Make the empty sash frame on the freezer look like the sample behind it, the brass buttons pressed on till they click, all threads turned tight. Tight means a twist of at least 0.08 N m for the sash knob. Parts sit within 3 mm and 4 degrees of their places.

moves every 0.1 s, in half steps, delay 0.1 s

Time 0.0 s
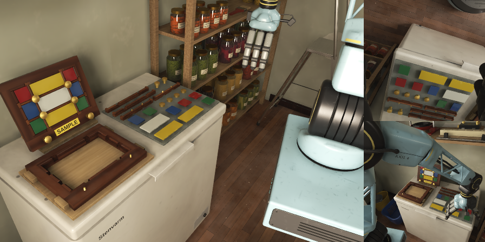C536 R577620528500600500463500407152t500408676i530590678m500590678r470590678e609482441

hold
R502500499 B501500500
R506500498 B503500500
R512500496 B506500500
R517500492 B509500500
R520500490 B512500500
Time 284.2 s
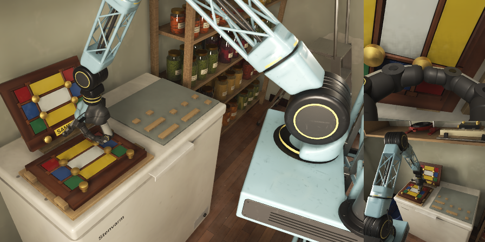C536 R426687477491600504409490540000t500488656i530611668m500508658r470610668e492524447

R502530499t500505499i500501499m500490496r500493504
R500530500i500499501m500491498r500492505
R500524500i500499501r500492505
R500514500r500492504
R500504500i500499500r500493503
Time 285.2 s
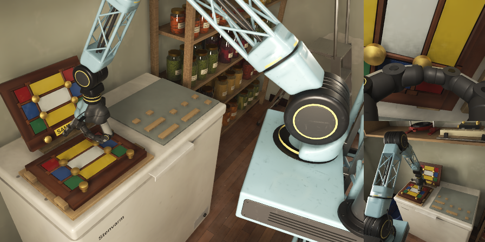C536 R426685476491600504409490540000t500488657i530605672m500506659r470595676e493522446

hold
hold
hold
R500480497t500500504i500504497m500497501r500503499
R500458490t500474520i500510493m500528520r500513493
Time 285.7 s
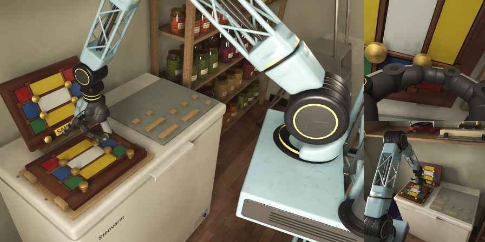C536 R426682476491600504409490540000t500487659i530606671m500507662r470597675e494521446

R499432468499500498500t500438523i500517487m500570522r500521488
R502422443498500497500t500426513m500575513r500525483
R500418417498498494500t500442501i500509493m500556498r500518487
R503424398497498492500t500467494i500505495m500526494r500510492
R501432384497500492500t500487496m500510497
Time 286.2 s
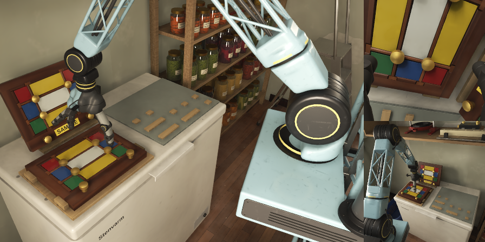C536 R427665461494600502408493539152t500412678i530622659m500588679r470623658e501508433

R501442382496500491500
R502450386497500492500
R501460394497500492500
R502474416
R502488439
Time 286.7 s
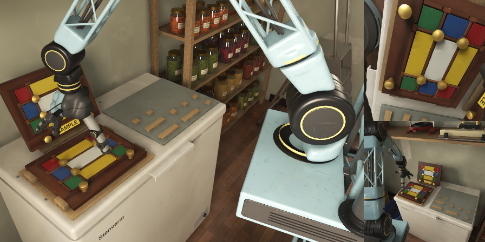C536 R427653434499600500408499540152t500407676i530624657m500591678r470624657e506501418

R502498469
hold
R500500500
hold
hold
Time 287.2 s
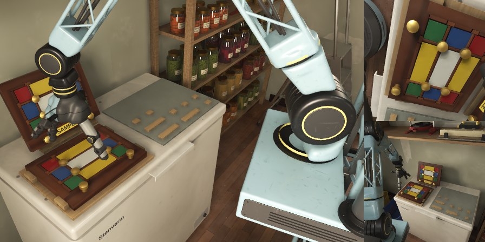C536 R427653430499600500408500540152t500407676i530624657m500591678r470624657e507500417

hold
hold
hold
hold
hold
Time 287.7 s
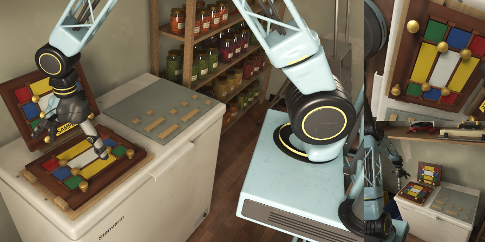C536 R427653430499600500408500539152t500407676i530624657m500591678r470624657e507500417

hold
hold
hold
hold
hold
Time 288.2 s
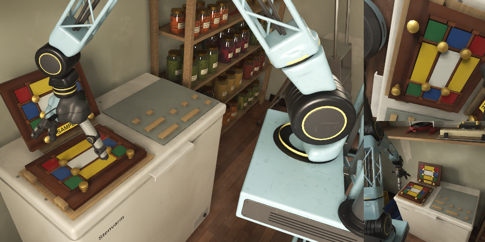C536 R427653430499600500408500539152t500407676i530624657m500591678r470624657e507500417

done
